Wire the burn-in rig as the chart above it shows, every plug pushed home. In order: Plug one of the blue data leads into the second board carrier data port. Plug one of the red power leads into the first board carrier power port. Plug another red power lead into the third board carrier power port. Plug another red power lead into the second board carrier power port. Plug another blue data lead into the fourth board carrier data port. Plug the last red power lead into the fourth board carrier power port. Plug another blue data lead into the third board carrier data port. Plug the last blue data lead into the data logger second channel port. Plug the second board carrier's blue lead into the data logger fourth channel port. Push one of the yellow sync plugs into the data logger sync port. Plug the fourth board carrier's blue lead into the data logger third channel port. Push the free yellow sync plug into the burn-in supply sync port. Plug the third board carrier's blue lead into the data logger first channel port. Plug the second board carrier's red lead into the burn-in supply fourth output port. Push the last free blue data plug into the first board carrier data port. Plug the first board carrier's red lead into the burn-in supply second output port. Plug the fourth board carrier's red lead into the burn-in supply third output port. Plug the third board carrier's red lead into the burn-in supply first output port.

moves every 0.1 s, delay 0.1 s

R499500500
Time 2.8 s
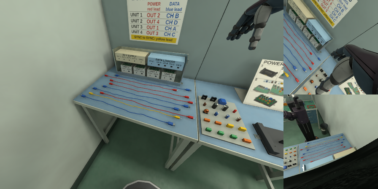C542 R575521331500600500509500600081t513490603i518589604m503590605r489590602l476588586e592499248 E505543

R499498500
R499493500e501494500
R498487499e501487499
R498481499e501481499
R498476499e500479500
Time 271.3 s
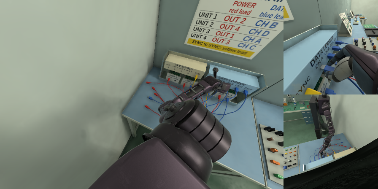C555 R630623355535567565589496455005t509527604i513551606m506537555r492535549l482534545e536615306 E455555

R500499502
R500499503t502509498i501492498l501500499
Rt502511497i502490497m500500499r500500499
Rt501513497i502489497r500501498l500501499
Rt501514496i502487496m500500498l500501499
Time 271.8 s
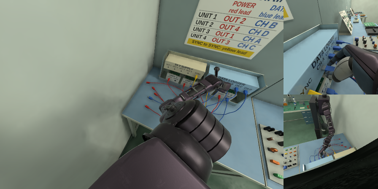C555 R630623356535567566589497455004t508527604i513551606m506537555r492535549l482534544e537615307 E455555

R499500501t502515495i502485495
Rt503515495i502483494l500500499
hold
Ri503483494
R498500500t504513496
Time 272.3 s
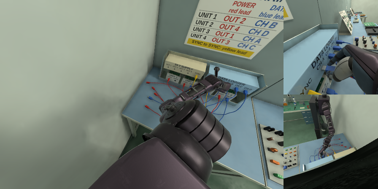C555 R630623356535567566589497455003t506529603i513552606m506537553r492536547l482535543e536615307 E455555

R496499496
R492499489
R488498481t503510497i502487496e492510486
R482497477499496499500t505506499i500492498
R475498478499489500500t506504499i500494498m500500501l500500501
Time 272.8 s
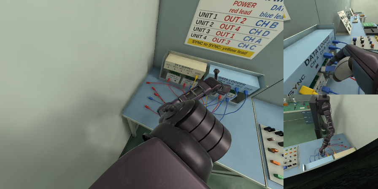C555 R626623349534567566590497457003t505529603i514551606m506537553r492536547l482535543e533619300 E455555

R471500483498484500500t506507499i500493498r500499501
R472501489498482500500t504510497i501491497
R473501493498481501500t503512497i502490497
R473501494498481501500t502513496i502489496r500501499
R473500495498481500500t502514496i502488496m500500499l501500499
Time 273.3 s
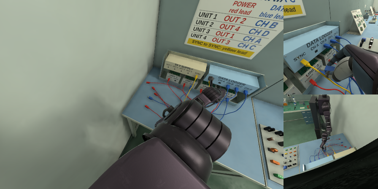C555 R610623344511570571599497488004t508528604i514551606m506537554r492535548l481535544e531626283 E455555

R472500495498481500500t503515495i502486495
R472501496498481501500
R471502497498481501500
R470503499498481500500t505513496
R468503501498481500500
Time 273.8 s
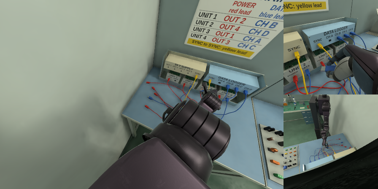C555 R594624342486573567597497523002t506529603i515551606m506537553r492536547l482535543e532628269 E455555

R465505504498481500500
R461507507498481500500e502500483
R458508511498482500500e508499479
R456510515498483500500e516497477
R453512518498483500500e521496480
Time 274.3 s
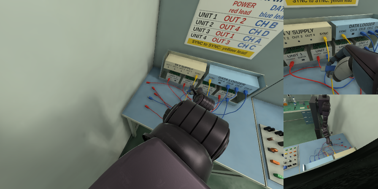C555 R576628346468575557586498551002t506529603i515551606m506537553r492536547l482535543e534628261 E455555

R452514520499485500500e520496487
R452515519499487500500e514497494
R451516516499488500500e508498498
R451517511499488499500e504499498
R450518506499488499500e503499497
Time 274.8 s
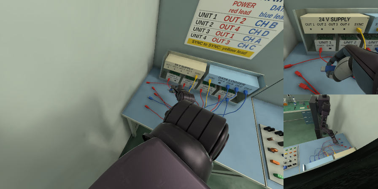C555 R547637355454577544568499573002t506529603i515551606m506537553r492536547l482535543e541626255 E455555

R450518501500489499500e506498495
R450519497500490500500e512497494
R451519493499490500500e515496496
R451519491499490499500t506514496i500487496e515496499
R453521490499491499500e514497503
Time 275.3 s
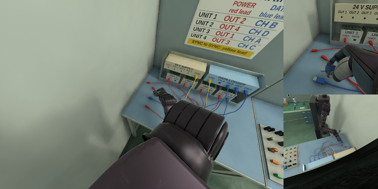C555 R520648353448578533553500585002t506529603i514551606m506537553r492536547l482535543e546625253 E455555

R458524491499492500500e513497507
R469526493500493500500e512497508
R483525496500496500500e511497507
R495521499e509498506
R499515500t505511497i502487496e507498505
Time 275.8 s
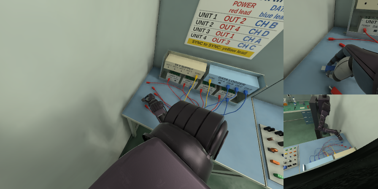C555 R507660349445579528545500589003t506529603i513552606m506537553r492536547l482535543e550624255 E455555

R500509500t505506498i502491497e504499503
R499504499t505505499i501492498m500500501l500500501e502500501
Rm500500502r500499501
hold
Rr500499502l500499501
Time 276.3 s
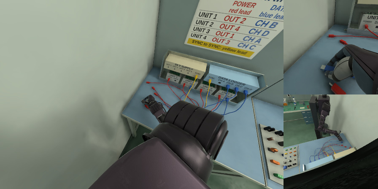C555 R507663350445579528545500589005t509527604i513552606m506537554r492536548l482535543e552623257 E455555

hold
hold
hold
R499501501
hold
hold
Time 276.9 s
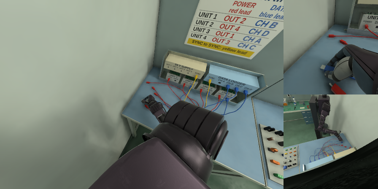C555 R507663350445579528545500589005t509527604i513551606m506537554r492535549l482534544e552623257 E455555

hold
Rt501504499i501496499
Rt500501500i500499500
Rt500498500i500502500
Rt500496500i499504500
Rt501491500i499510499m500500502r500500501l500500501
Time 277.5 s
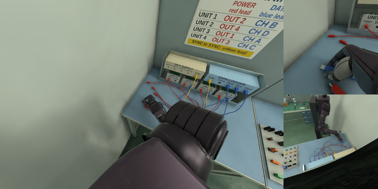C555 R507663350445579528545500589007t509525604i513552607m506537555r492535549l482534544e552623257 E455555

Rt502491500i499508499m500499504r500499503l501499502
Rt503493500i500504499m500500504r500499504l501498503
Rt502500500m500501503r500499504
R500500499t502503500m499501503r500499503l500500501
R502501497500499500500i500499500r500500502l500500501e508497501
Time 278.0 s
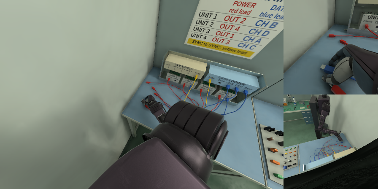C555 R507663350445579528545500589019t512517604i512560605m506537559r492534553l482532547e552623257 E455555

R503502496500498500500l500500501e513495502
R503503496m500500501e512495502
R502503497m500500501l500500501e507497501
Ri500499500r500500501l500500501e504498500
Rt499500500
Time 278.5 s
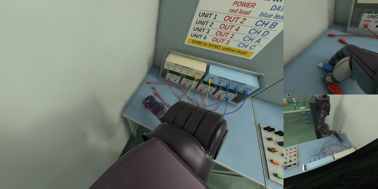C555 R508664349444578527543500590016t514520604i513559605m505537561r492534555l482532548e557622257 E455555

Rm500499501
Rl500501501
Rt499504500i500495500
hold
Rt499505500i500494500
Rt499504500i500494500
Rt499504500i500493500
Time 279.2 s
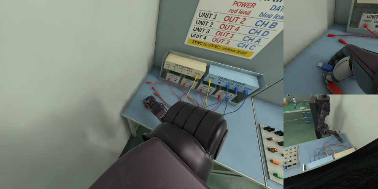C555 R509664349444578527543500590011t514523605i513557606m505536562r492534556l482533550e557622257 E455555

Rt499504500i500492499
Rt499504500i500492499
Rt499502500i500495499
Rt500507498i501490497m500500499r500500499l500500499
Rt500513495i502485494m500500497r500500497l500500498
R499501499t500516494i502483493l501500498
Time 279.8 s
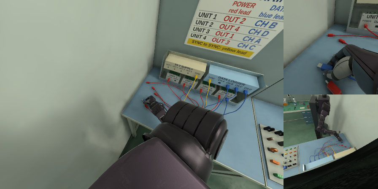C555 R509664349444578527543500590005t514526605i513551606m505536562r492534555l482533549e557622257 E455555

R500496499m500500497l501501498
R502489499500501499500m500500497r500500498l501501498
R506479499500503500500t501511497i502489497r500500498
R512477499500506500500t501507498i501493498m500500497r500500498l500500498e508496497
R519480501500512500500t501508498r499500498l500500498e509496498
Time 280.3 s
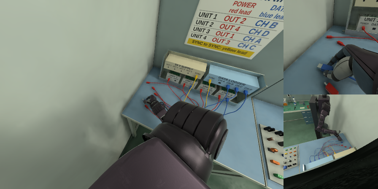C555 R510659348445579528545500589004t513527604i513550606m505537557r492534552l483534547e558621256 E455555

R524485504500517500500m500500498r499500498e507497500
R526489505500520499500m500501498e501499500
R525492506499520499500t501510497i502490497r500501499l500501499e500500502
R524493506499519500500t501512496i502489496r500501499e498501504
R525493506500519500500t501509498i501492498e501500506
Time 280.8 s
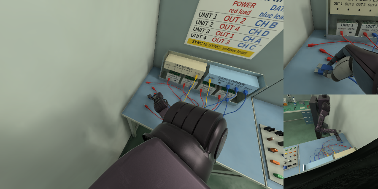C555 R525651351457579543572501569005t513526604i513550606m505538554r492534549l482534544e561620257 E455555

R525493505500519499500t501508498r500501499e499501507
R525493505500519499500e493504505
R526492504500519499500e489506504
R528491502499519499500e489505504
R529490500499519500500t501509497i502489496e491504504
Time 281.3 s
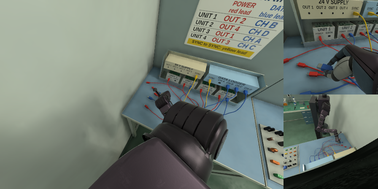C555 R540647354475580555591500540005t513527604i513551606m505538554r492535549l482535544e557621259 E455555

R533489498500520500500t501508498i502491497e490505503
R536488496500519499500e473511498
R538486491500518499500t500510497i501491497e456514496
R542485486499518499500t501512496i501489496e452512498
R545484482499517499500t501513496i502488496m500500499r500501499l500500499e458509504
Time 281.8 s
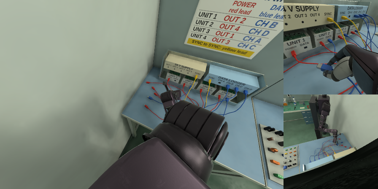C555 R560641351495580560600501506005t513526605i513550606m505538554r492535549l482535544e542626258 E455555

R546484480500515499500t501514495i502486495e468506509
R547483481500514499500t502516495i503484494e475504515
R548482484500513499500r500500499e481502525
R549482488500513499500e488500534
R549483492499512499500e497497540
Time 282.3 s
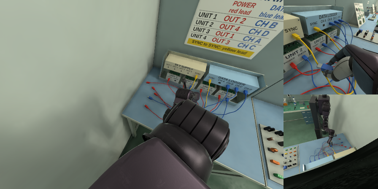C555 R584633343510580559598501482004t513527604i514550606m505538553r492536548l482535543e531628265 E455555

R550483497499511499500e504493545
R551483501500511499500e508489551
R552484505500511499500e511484555
R552485509500510499500e514478558
R545490514500508499500e512475552
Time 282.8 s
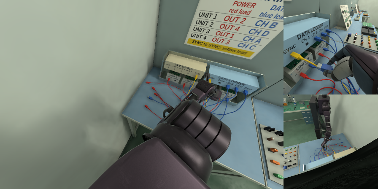C555 R614624341522581554592501461004t513527604i515550606m505538553r492536547l482535543e534621295 E455555

R533497520e509476542
R520502522500502499500e508482527
R510503518
R505501511
R502500504t502513496i501486495m500500499
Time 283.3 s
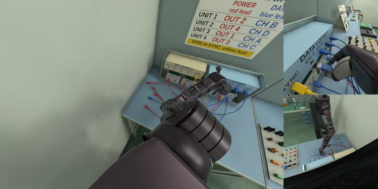C555 R627625350525581553589501455004t513527604i515550606m505538553r492536547l482535543e538614307 E455555

R500499501500500499500t502509498i500490497
Rt502507498i500492498m501500500
Rm500500501r500500501
Rt501508498m500500502l500500501
Ri501491497
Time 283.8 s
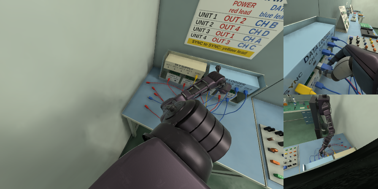C555 R628625351526581553589500455005t514527605i513551606m506538553r492536548l482535543e538613308 E455555

hold
R499498499
hold
hold
hold
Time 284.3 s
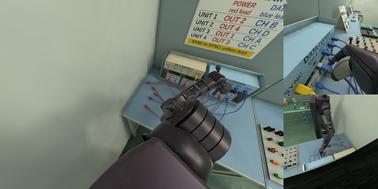C555 R628624351526581553589500455005t514526605i513550606m505538554r492536548l482535544e538613308 E455555

R501498502496497497500
R502496504493494494500
R502497503494495495500t499509498i501492498
R500499502
R500499502
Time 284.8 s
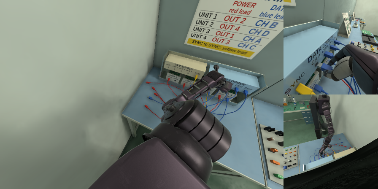C555 R629624352528583548592492461005t514527605i513551606m505538554r492536548l482535544e540614307 E455555

R500499502
R500499502501501500500
R500500502502502499500
R499501501507502497500
R499502501512502495500
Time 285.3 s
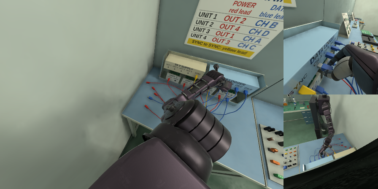C555 R630624354531580551591492459005t513527605i513551606m505538554r492536548l482535544e539614307 E455555

R499501501514502493500
R498501501514501493500t502508497i502490496
R499500502509500495500t502510497i502488496
Rt503511496i503486495m500500499l500500499
R499500502501500500500t503513496i502486495r500500499
